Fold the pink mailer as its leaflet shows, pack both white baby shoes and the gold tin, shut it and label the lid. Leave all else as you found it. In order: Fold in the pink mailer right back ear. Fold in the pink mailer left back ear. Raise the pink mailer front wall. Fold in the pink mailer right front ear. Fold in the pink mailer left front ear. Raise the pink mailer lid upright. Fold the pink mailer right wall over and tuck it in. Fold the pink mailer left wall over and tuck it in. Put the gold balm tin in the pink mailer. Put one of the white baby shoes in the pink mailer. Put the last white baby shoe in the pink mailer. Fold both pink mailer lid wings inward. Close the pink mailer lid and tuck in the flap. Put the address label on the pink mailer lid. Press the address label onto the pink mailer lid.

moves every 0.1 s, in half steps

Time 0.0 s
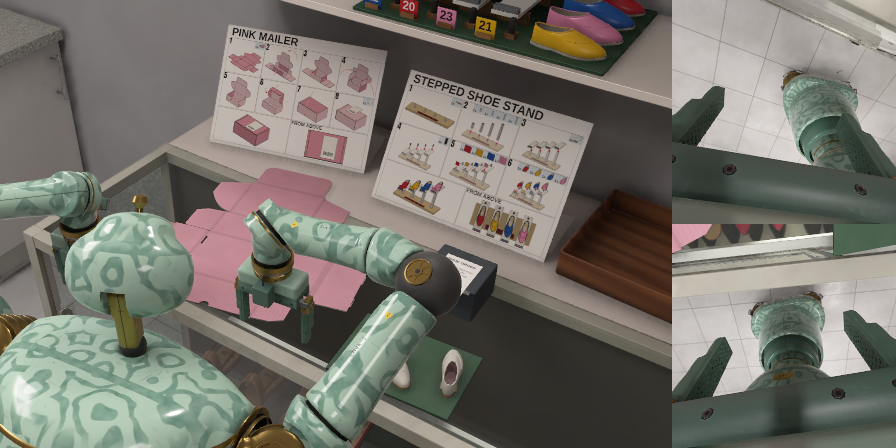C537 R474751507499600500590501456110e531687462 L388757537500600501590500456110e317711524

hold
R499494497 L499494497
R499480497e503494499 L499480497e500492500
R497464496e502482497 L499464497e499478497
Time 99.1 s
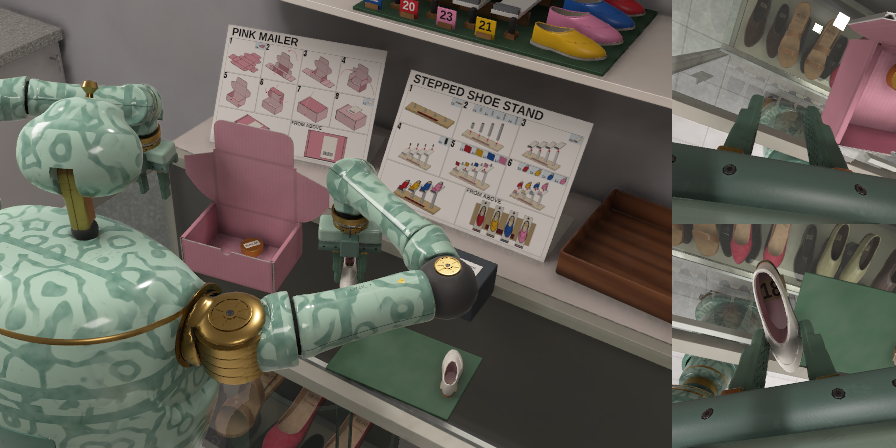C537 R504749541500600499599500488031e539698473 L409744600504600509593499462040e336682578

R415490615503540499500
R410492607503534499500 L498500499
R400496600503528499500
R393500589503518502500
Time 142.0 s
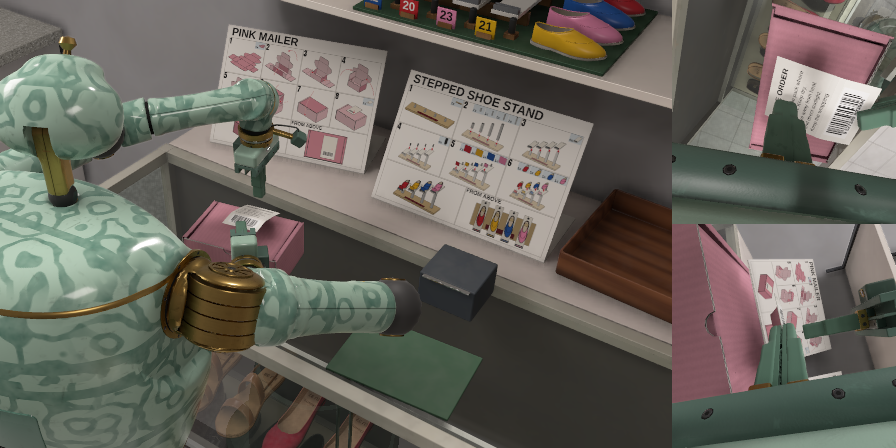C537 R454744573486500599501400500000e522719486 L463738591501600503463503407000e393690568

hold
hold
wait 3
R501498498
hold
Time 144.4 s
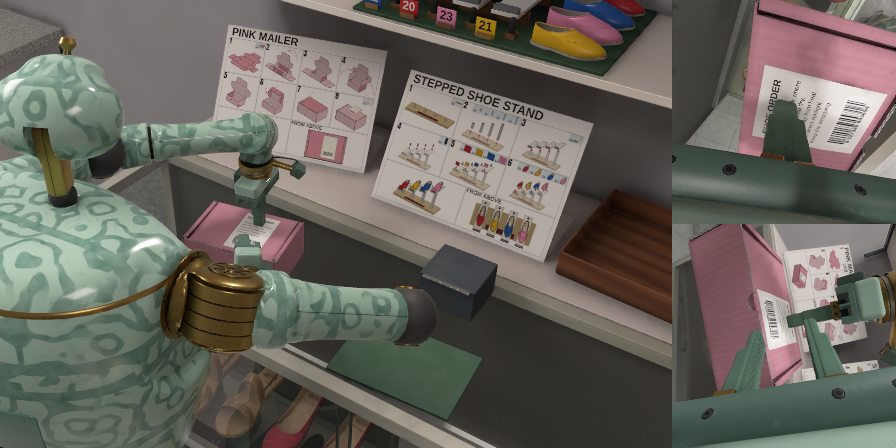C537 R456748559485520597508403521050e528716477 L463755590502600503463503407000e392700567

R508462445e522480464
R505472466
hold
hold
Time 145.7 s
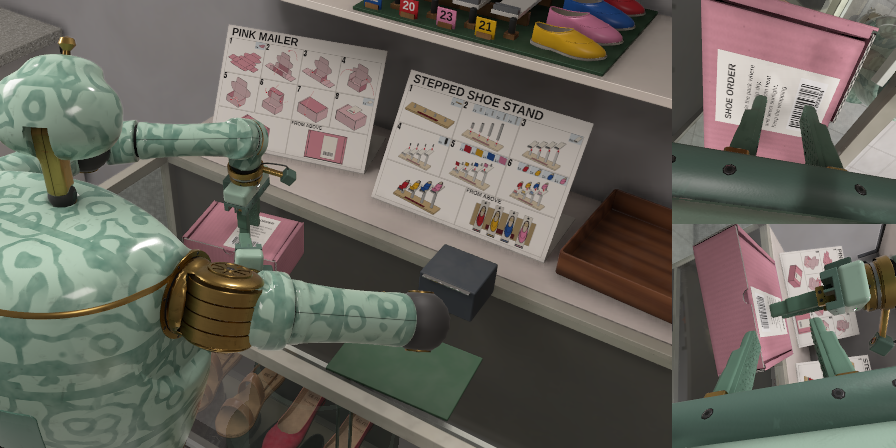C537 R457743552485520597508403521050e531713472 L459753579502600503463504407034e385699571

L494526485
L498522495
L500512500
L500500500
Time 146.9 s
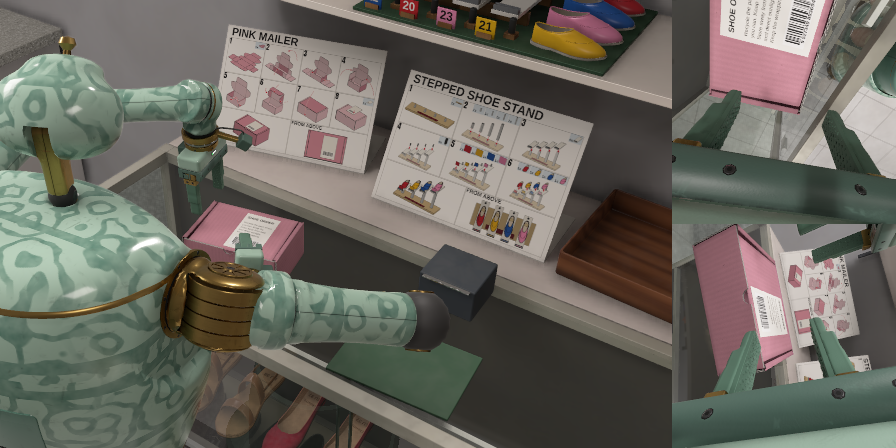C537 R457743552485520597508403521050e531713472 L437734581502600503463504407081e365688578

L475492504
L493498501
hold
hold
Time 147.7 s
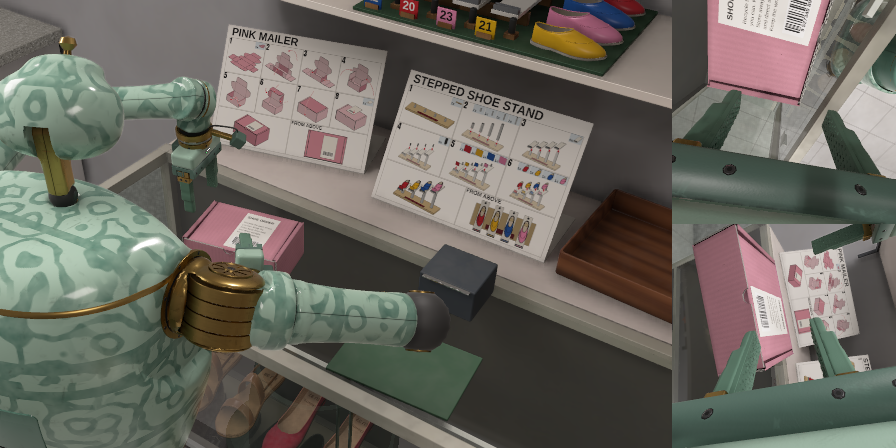C537 R458743552485520597508403521050e531713472 L435734582502600502463503407081e362687579

hold
hold
hold
hold
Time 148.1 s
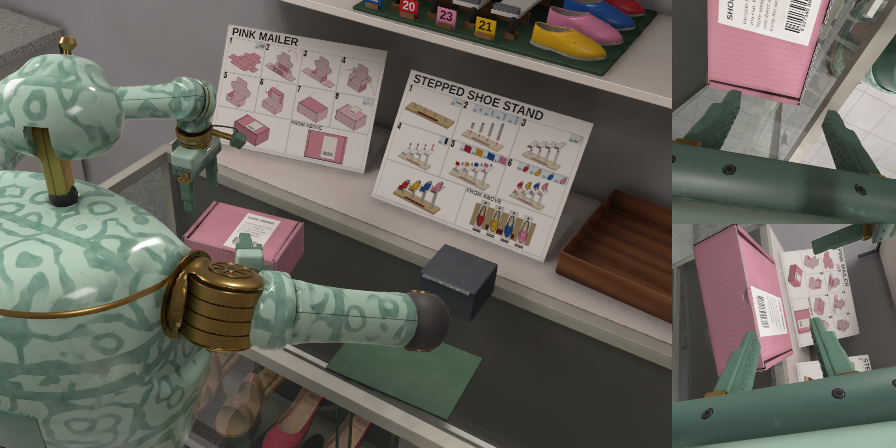C537 R458743552485520597508403521050e531713472 L435734582502600502463503407081e362687579

done
